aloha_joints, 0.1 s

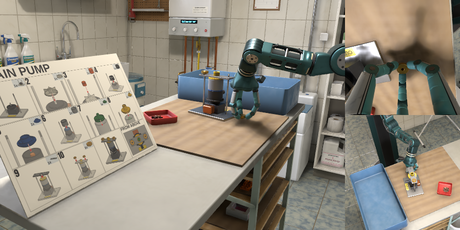R joints -29 26 74 -37 -85 -113, 525 173 37, 0 0 -100, -77 64 0, 23, tips 0 -19 152, 18 10 152, -17 10 152. Torso joints 811. Base. Camera -91 1160 371, 67 -68 -29, -71 -70 2
[-0.509, 0.462, 1.289, -0.646, -1.483, -1.967, 0.15, 0.000, -0.019, 0.152, 0.018, 0.010, 0.152, -0.017, 0.010, 0.152, 0.811, 0.000, 0.000, 0.000]

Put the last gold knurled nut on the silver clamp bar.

[-0.509, 0.482, 1.429, -0.643, -1.611, -2.063, 0.05, 0.000, -0.009, 0.148, 0.005, 0.002, 0.146, -0.003, 0.001, 0.145, 0.811, 0.000, 0.000, 0.000]
